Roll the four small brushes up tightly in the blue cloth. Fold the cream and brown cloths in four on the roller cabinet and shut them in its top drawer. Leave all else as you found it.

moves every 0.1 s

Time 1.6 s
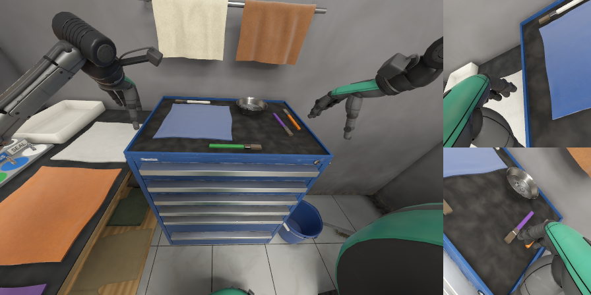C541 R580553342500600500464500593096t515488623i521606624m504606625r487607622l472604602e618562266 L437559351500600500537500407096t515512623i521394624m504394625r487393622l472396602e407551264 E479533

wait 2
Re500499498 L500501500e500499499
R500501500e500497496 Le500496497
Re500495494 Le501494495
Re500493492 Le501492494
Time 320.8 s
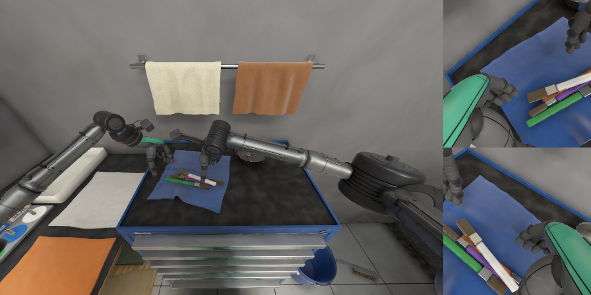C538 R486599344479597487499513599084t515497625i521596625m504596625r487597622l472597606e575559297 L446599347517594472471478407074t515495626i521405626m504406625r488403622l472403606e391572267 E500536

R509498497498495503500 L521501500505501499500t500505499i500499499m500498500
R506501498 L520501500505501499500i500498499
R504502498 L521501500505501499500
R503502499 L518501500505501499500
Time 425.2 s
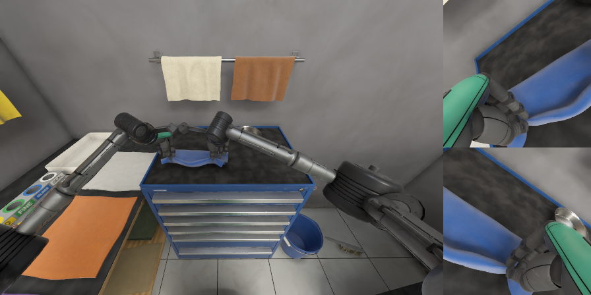C538 R492598363491600500506500600000t516540625i522552626m505550625r487547622l472549609e569564297 L448598364508600500495500400000t515462625i522448626m505449625r488453622l473451609e401580272 E500536

R501487513 L501487514
R501487513 L501487514
R501487513 L501487514
R501488513 L500487514
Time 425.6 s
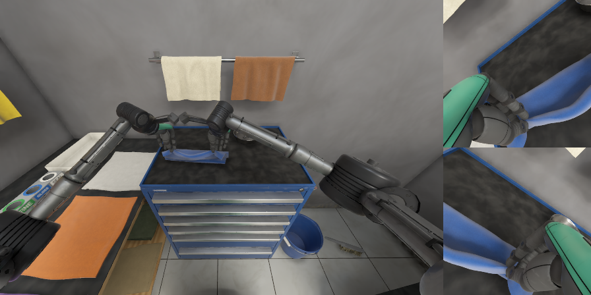C538 R493593369491600500506500600000t516540625i522552626m505550625r487547622l472549609e567561298 L448593370508600499494500400000t515462625i522448626m505449625r488453622l473451609e404577277 E500536

R500488514 L500487514
R500488514 L501489515
R501490515e494488504 L501490516
R501492516 L501491517
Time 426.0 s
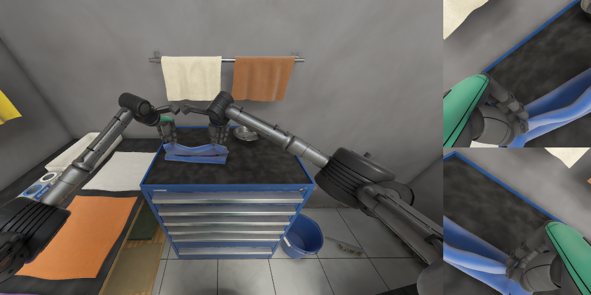C538 R493589375491600500506501600000t516540625i522552626m505550625r487547622l472549609e564558300 L448589376509600499494500400000t515462625i522448626m505449625r488453622l473451609e408574282 E500536

R501493517 L501492517
R501494517 L501494517
R501494517501500499500 L501495518
R501494517 L501494518
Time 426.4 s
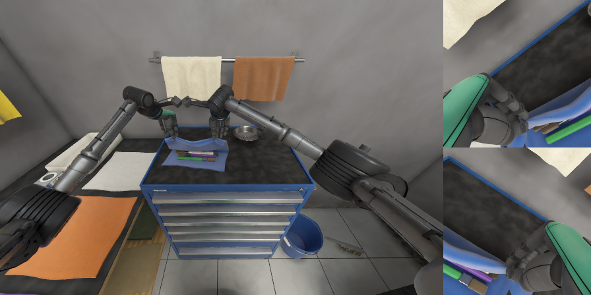C538 R493586382491600500505500600000t516540625i522552626m505550625r487547622l472549609e560554301 L449587383509600499494500400000t515462625i522448626m505449625r488453622l473451609e412570287 E500536

R501494517 L501494518
R501496517 L501495518
R501498517 L502497517
R501499517 L501499517
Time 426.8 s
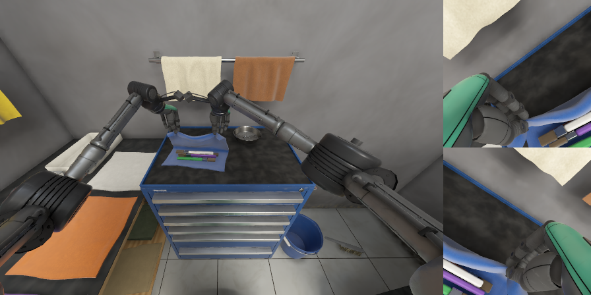C538 R494585389491600500505500600000t516540625i522552626m505550625r487547622l472549609e554551302 L449585390509600499494500400000t515462625i522448626m505449625r488453622l473451609e417566292 E500536

R500501516 L501501516
R501502516 L501502516
R501502515 L501502516
R501502515 L501503516
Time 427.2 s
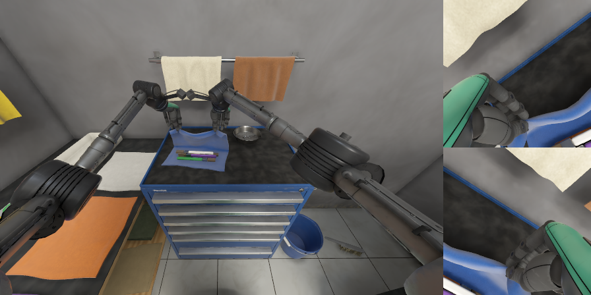C538 R494586395491600500505500600000t516540625i522552626m505550625r487547622l472549609e548548302 L450586397509600499494499400000t515462625i522448626m505449625r488453622l473451609e422562295 E500536

R500503515e479484500 L501502516
R500502515e475481498 L501502515
R501500510e482487498 L500501509
Re492496499 L500501503
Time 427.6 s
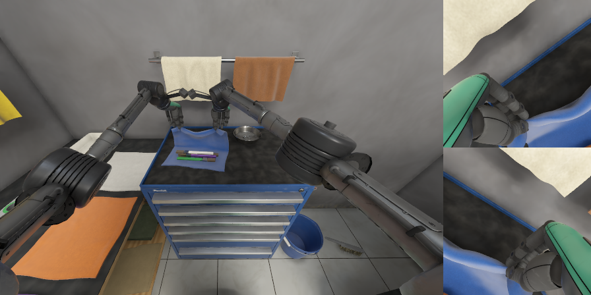C538 R494587400491600500505500600000t516540625i522552626m505550625r487547622l472549609e539542301 L450587403509600499494499400000t515462625i522448626m505449625r488453622l473451609e427557298 E500536

hold
hold
hold
L500499500
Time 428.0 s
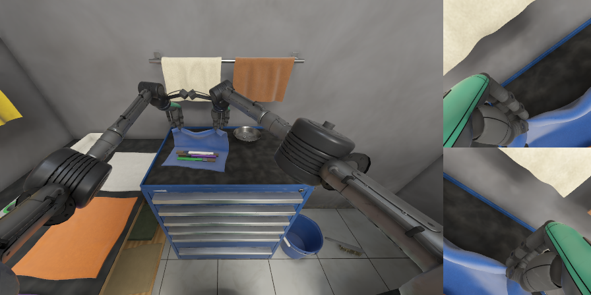C538 R494587401491600501505500600000t516540625i522552626m505550625r487547622l472549609e539543301 L450587403509600499494500400000t515462625i522448626m505449625r488453622l473451609e427558298 E500536

hold
R500499500
hold
R500499500
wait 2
